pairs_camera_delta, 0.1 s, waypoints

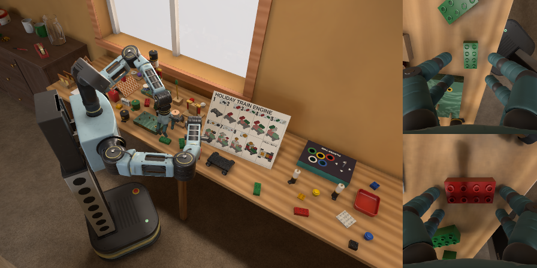R -37 97 1480, -2 68 73, -18 71 -68, 80, tips 18 -48 132, 19 48 131, -19 48 131, -19 -48 131. L -191 -21 1480, -3 68 73, -43 65 -63, 48, tips 19 32 131, 19 -32 131, -19 -32 131, -19 32 131. Base. Camera 1163, 3 -69 -73

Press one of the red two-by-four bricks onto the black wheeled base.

R: position x=+0 y=+0 z=+0 grip=-3 thumb thumb_x=+1 thumb_y=+5 thumb_z=+0 index index_x=+0 index_y=-6 index_z=+0 middle middle_x=+0 middle_y=-6 middle_z=+0 ring ring_x=+0 ring_y=+6 ring_z=+0 | L: position x=+0 y=+0 z=-1 thumb thumb_x=+0 thumb_y=+0 thumb_z=-1 index index_x=+0 index_y=+0 index_z=+0 middle middle_x=+0 middle_y=+0 middle_z=+0 ring ring_x=+0 ring_y=+1 ring_z=+0
